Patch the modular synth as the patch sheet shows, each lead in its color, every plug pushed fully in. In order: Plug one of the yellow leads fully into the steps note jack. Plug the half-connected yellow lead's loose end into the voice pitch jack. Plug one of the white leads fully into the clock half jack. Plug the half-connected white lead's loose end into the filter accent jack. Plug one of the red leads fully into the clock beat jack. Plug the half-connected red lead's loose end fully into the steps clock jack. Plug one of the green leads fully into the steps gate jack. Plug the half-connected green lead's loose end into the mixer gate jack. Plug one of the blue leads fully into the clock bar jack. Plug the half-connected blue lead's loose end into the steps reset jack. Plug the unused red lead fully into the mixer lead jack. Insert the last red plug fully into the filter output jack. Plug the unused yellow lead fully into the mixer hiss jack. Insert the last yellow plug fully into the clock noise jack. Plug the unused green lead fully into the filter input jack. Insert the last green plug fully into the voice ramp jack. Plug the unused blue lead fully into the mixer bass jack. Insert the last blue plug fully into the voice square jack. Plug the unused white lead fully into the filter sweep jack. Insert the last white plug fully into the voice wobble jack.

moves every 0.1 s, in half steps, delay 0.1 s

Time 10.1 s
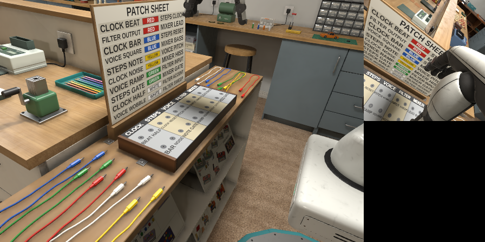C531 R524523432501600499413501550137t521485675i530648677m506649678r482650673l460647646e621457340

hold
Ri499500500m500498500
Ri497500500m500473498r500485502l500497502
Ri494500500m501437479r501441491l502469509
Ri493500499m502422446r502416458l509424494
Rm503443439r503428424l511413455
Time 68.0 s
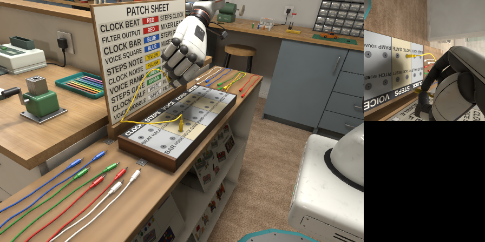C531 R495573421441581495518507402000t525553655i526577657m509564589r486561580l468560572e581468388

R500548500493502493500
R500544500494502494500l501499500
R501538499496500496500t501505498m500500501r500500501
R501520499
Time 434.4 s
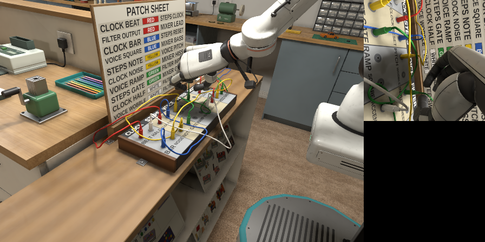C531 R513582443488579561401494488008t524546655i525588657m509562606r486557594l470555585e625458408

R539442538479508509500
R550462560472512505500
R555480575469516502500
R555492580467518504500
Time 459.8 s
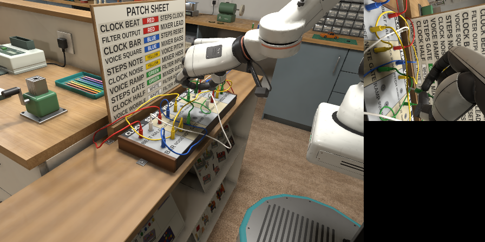C531 R516574422494574567400492500000t525552655i526577657m509564589r485561579l469559572e628457403

R499546501500500492500t501505497i501497499
R501540501500500492500t501506497i501496498
R503522500t501505497
Rm500500501r500500501
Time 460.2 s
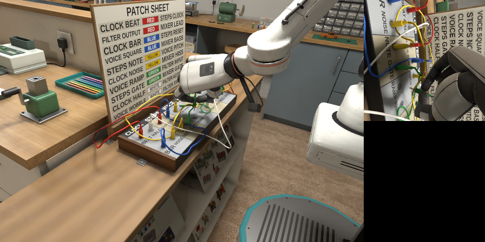C531 R516586422501573568400500501000t525552655i527577657m509564589r485561579l469559572e618460400

hold
R501498501500498500500
hold
R500498503
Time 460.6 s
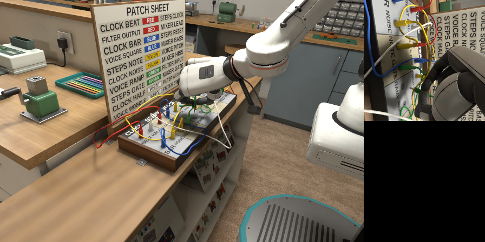C531 R516586422500574568400500500000t525552655i526577657m509564590r485561580l469559573e618459400

R489496508
R478494515
R477498517
R484502512t501506497
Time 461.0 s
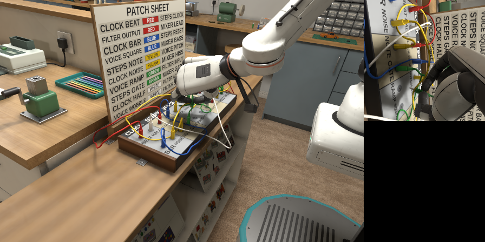C531 R513585423500573568400500500000t525552655i526577657m509564590r485561580l469559573e617460400

R501502501t500506497i501493496
R520502492t500504498i501495497r500500499
R526498486
R524496488
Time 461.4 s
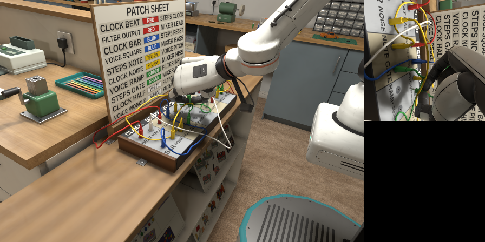C531 R513586424500574568400501500000t525552655i526577657m509564590r486561580l469559572e616460400

R516498493t500506498i501494497
Rt500505498i500495498
R501498501
hold
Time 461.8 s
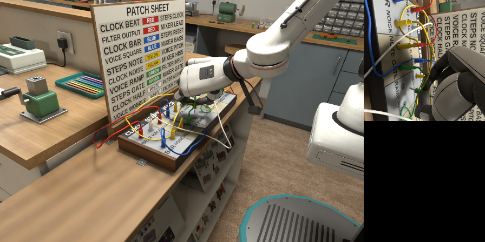C531 R516586422500573568400500499000t524552655i526577657m509564590r486561580l469559572e618459400

Rr500500501
hold
R503504503
R503514503
R503518503
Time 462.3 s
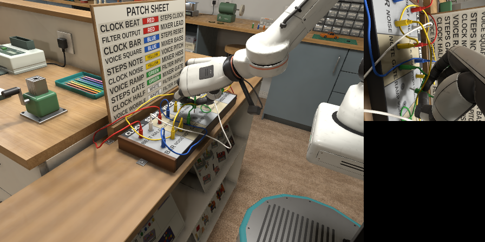C531 R516586422500574568400500500000t524552655i526577657m509564590r486561580l469559573e618460400

R503516503
R504510501
R503504500
Rt501506498i501494497r500500499
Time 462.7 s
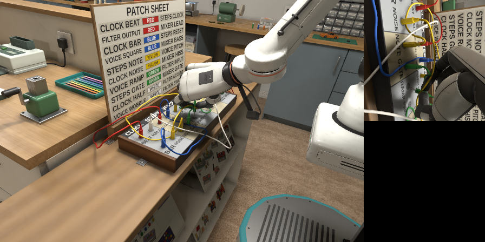C531 R516589422500573568400500500000t524552655i526577657m509564590r486561580l469559573e615460399

Rt502507497i502493496
Ri502492496
Rt502509496i502491495m500500499
R504500496t502510496i501490495
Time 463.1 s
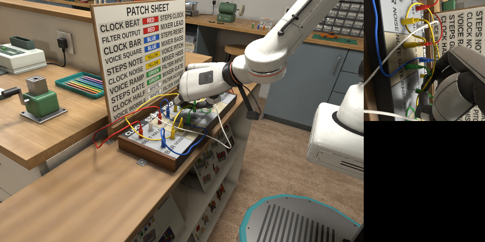C531 R516590422500574568400500500000t523552655i527577657m509564590r486561580l469559572e615460399

R504498493
R503500492
R502502493t502509496i502491495r499501499
R503502494t502508496
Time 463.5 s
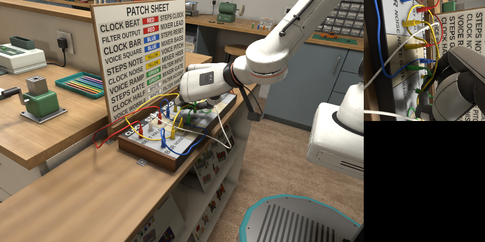C531 R516590420500574568400500500000t523552655i526577658m509564589r486561580l469559572e615461399

R503502497t502509496
R501502499t501506497i501494496
R502504496i501494497
R502504493503500500500
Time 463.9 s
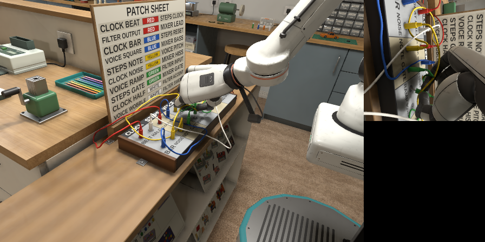C531 R517590420500573568400500500000t523552655i526577657m509564589r485561580l469559572e615461398

R502502490t502507497i501492496
R502502487503500500500t503508497
R502502487503500500500t503509496i502491495
R503504489506500500500t503510496i502490494
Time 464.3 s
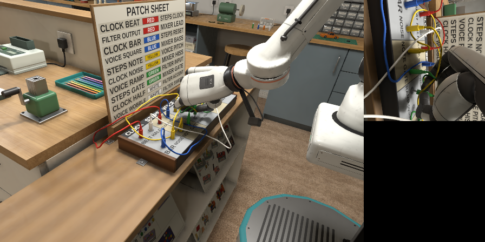C531 R517590418500572569400500500000t522552655i526577658m509564589r485561580l469559572e614461397

R503504492i502489494
R501502496
hold
hold
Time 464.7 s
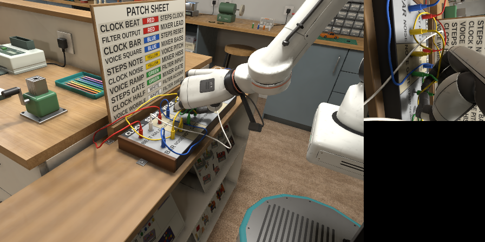C531 R517591416500571571400500500000t523553655i526577658m509564589r485561580l469559572e612462396

hold
hold
hold
R506502500t503512495i503488493m500500501
R508504500t504518491i504482489
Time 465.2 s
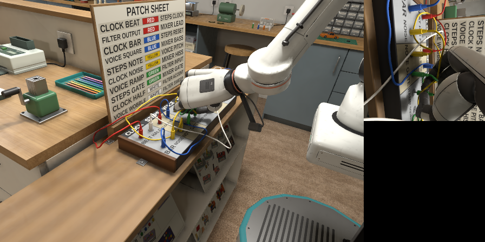C531 R517591416500571571400500500000t523553655i526576658m509564589r485561580l469559572e612462396

R507508502t504519490i504481488
R506510503
R504512502m500500499
R504512502
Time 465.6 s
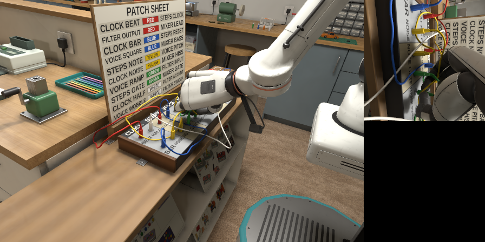C531 R517592416499571571400500500000t523553655i526577658m509564590r485561580l469559572e612462396

R504514502
R506516503
R506518503
R504518504
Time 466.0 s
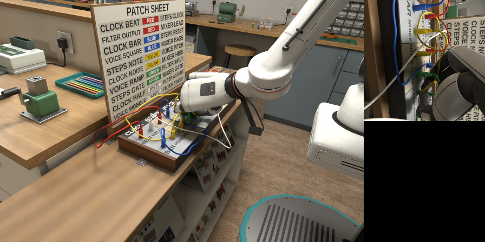C531 R517593416499571571400499500000t522553655i526577658m510564589r485561580l469559572e611462395

hold
hold
R504508504
R506502503t504513494i503487491m500500503r500499502l501499502
Rt503502498i501500496m499498510r500498504l501499505
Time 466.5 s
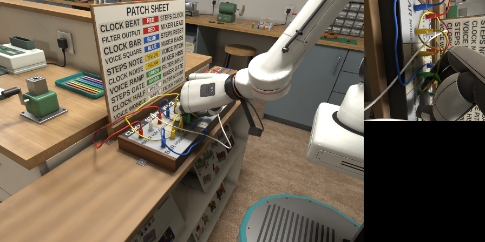C531 R517594416499571571400499500000t522553655i526577658m510564589r485561580l469559572e610463395

R504502504t502493501i499509498m499500510r501497512l502496509
Rt502491501i498510498m500499509r500498507l501497509
Rt501490501i498510500m500500506
Rt500496500m500500505r500500503
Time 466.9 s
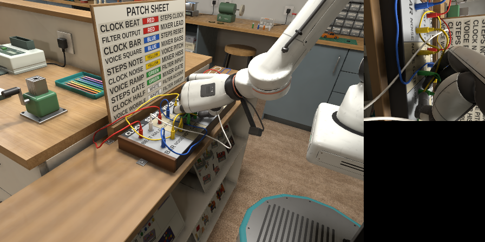C531 R517594416500571571400500500004t524549655i525585656m509563599r486558589l470555581e611463395

Rt500500499m500500504l500500502
Rm500500503r500500503
R501496499t500498500i499503500r500499502
R503488492500498503500r500499502
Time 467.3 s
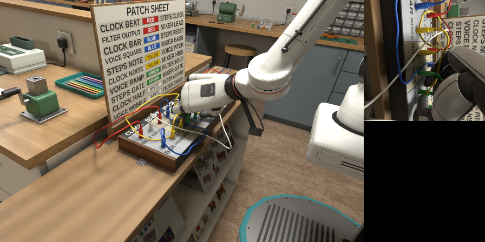C531 R517594416500571571400500500010t524545654i525590656m509562604r486558592l469555584e611463395

R503476486499496504500
R505464485497496506500
R503458486497496508500i500499500
R504452487497498511500i500498500
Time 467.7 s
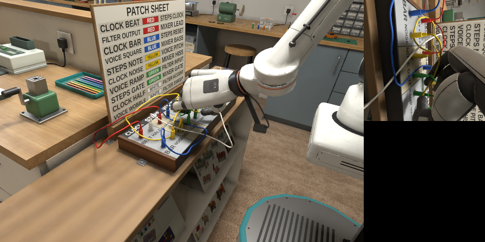C531 R517588413495572570400496497014t524543655i524593656m509562605r486557594l469555584e617460397

R503446489497498508500
R499452490501504496500i500498500
R497464491506508483500
R497482494505506485500
